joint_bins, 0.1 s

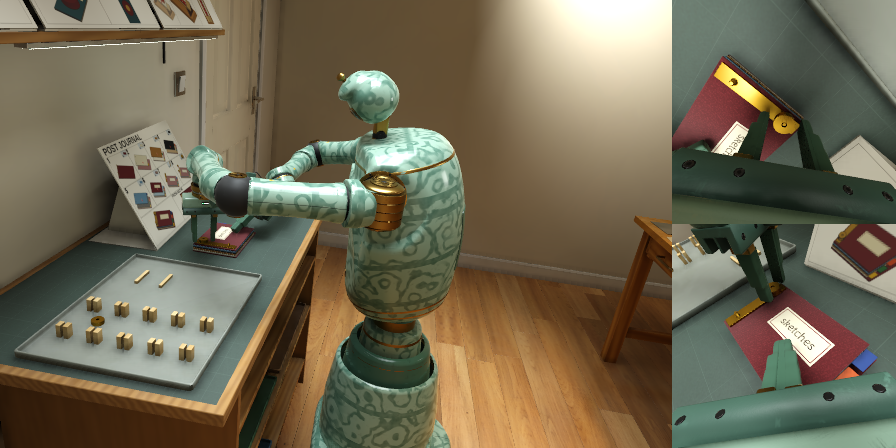R joints 83 50 -90 128 -155 43 30, 491 -45 38, 47 68 -56, 82 -57 0, 0. L joints 104 17 -93 83 -122 105 146, 555 54 43, 0 -1 -100, 91 41 0, 37. Torso joints 224. Base. Camera 162 1331 632, 3 -93 -37, -99 -7 11

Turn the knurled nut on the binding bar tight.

128 128 128 128 128 128 128 1 131 128 124 128 134 124 88 0 128 128 128 128
